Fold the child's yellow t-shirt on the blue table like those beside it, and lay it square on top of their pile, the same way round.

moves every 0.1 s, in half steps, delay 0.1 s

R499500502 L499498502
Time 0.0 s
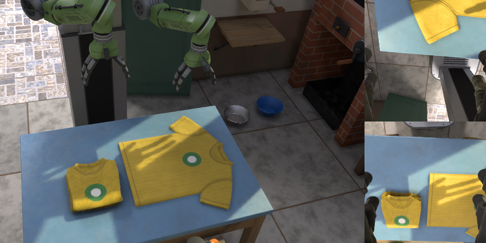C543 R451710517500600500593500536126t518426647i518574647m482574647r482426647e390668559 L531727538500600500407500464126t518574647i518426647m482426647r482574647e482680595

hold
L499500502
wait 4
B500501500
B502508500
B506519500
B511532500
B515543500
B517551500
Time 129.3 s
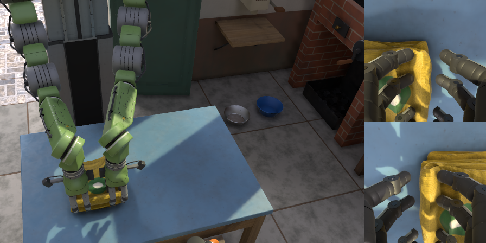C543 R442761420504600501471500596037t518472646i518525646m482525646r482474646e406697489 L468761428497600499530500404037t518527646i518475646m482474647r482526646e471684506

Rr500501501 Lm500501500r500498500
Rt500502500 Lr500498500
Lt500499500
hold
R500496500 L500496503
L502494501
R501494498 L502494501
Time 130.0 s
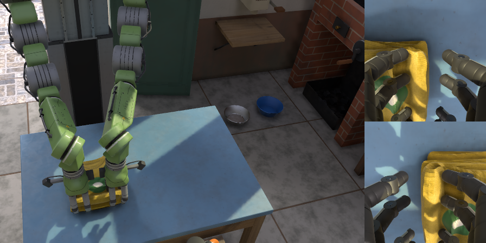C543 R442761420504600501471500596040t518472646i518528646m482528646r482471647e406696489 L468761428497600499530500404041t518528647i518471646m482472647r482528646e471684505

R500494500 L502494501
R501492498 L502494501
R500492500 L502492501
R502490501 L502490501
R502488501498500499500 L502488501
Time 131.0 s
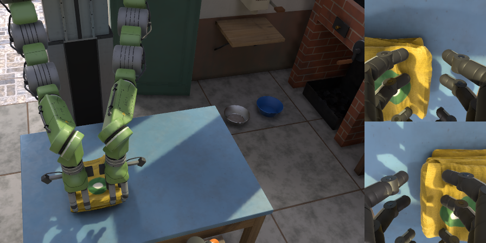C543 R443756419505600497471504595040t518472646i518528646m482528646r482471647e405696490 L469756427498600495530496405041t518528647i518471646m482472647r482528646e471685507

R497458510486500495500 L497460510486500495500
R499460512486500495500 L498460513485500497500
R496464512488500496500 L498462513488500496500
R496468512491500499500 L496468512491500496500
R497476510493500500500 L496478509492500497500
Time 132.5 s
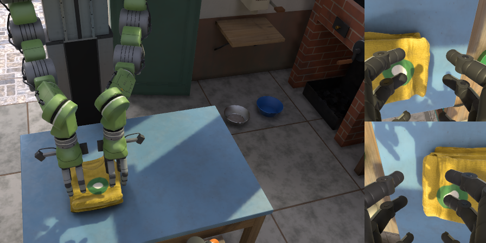C543 R439741423510598481471521593055t518464646i518535647m482535646r482465646e400701501 L469740432503598479529479407055t518536647i518465646m482465647r482535647e470694521

R468476516497498500500t500483500i500519500m500519500r500482500 L515478533500496497500t500518500i500482500m500481500r500519500
R467478518499498502500t500482500i500519500m500519500r500482500 L514480535t500518500i500482500m500481500r500519500
R467480518499496502500t500482500i500519500m500519500r500482500 L514480535500496500500t500516500i500482500m500482500r500519500
R468482516499496502500t500486501i500516500m500516500r500483500 L514480535500496497500t500513501i500483500m500484500r500517500
R467482518499498502500 L514482535m500490499
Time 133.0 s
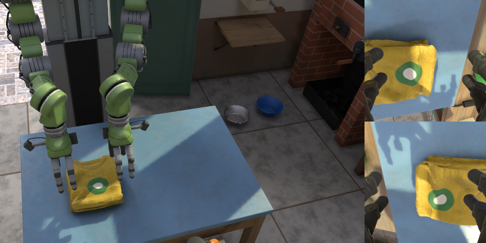C543 R431735427510597479468523592113t518435647i518564647m482564647r482437647e396701506 L473735440505597478532477408111t518564647i518437647m482436647r482564647e471696528

R469482519499498502500t500495500 L514484535500498497500t500507499
R469486519499498502500i500501500 L516486536t500504499
R469490519499498502500t500499499 L516490536501496498500t500502499m500499500
R468492521499498502500 L516492536501496498500
R468492521499498502500 L516492536
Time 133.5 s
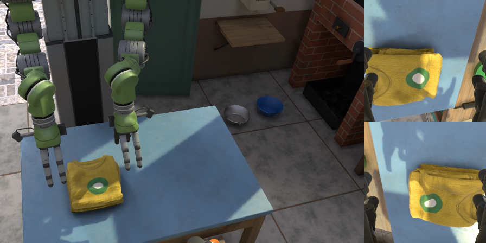C543 R423732431509597478466524591126t518426647i518574647m482574647r482426647e392702511 L477731449508597477534476409126t518575647i518426647m482426646r482575647e472698536

R468494521 L516492536
R469494519 L516494536500500500500
R468496521 L516496536
R468494521 L517496537
R469496522 L516496539
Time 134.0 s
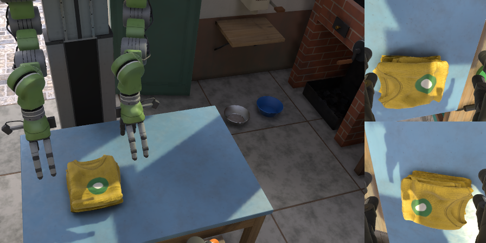C543 R414730436509597477465524591126t518426646i518574647m482574647r482426647e388702517 L481730458508597477534476409126t518574647i518426647m482426647r482575647e474700543

R469494522 L516496539e503510527
R468496524 L517496537e503510527
R468496524 L516496536e504508525
R468498524 L515496538
R468496524 L516496539
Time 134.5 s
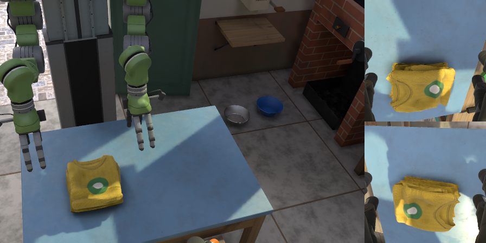C543 R406729441509597477465524591126t518426646i518574647m482574647r482426647e385703523 L485729468508597477534476409126t518574647i518426647m482426647r482574647e475702551

R468496524 L518498540
R468498524 L516498539
R469498522 L516498539
R469498522 L516498536
R472498522 L515500533
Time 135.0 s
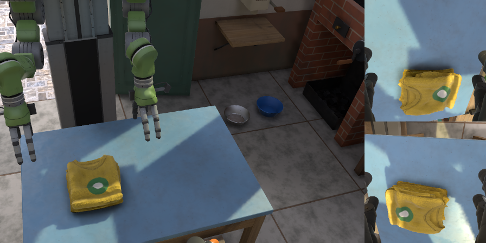C543 R397729447509597477465524591126t518426646i518574647m482574647r482426647e382703529 L489728477508597477534476409126t518574647i518426647m482426647r482574647e475703559

R477498518 L512498528
R483498513 L508498520
R491500509 L505500511
L502500504
hold
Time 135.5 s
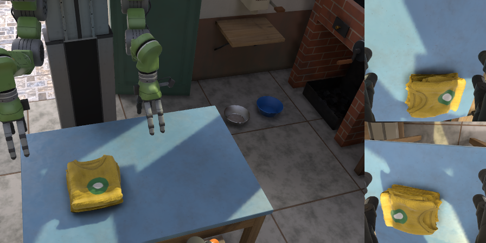C543 R392728451509597478465524591126t518426646i518574647m482574647r482426647e381703533 L492728483508597477534476409126t518574647i518426647m482426647r482574647e475704564

hold
hold
hold
hold
L500498503
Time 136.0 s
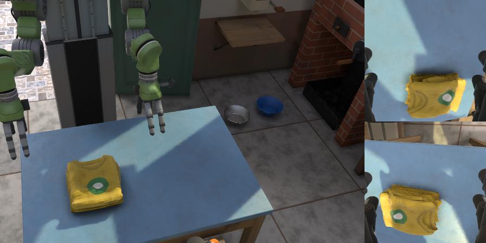C543 R392729451509597478465524591126t518426646i518574647m482574647r482426647e381703533 L492728483508597478534476409126t518574647i518426647m482426647r482574647e475704564

hold
hold
hold
hold
hold
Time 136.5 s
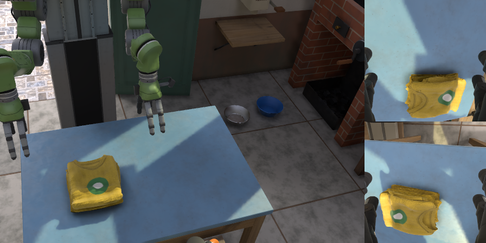C543 R392729451509597478465524591126t518426646i518574647m482574647r482426647e381703533 L492728483508597478534476409126t518574647i518426647m482426647r482574647e475704564

done
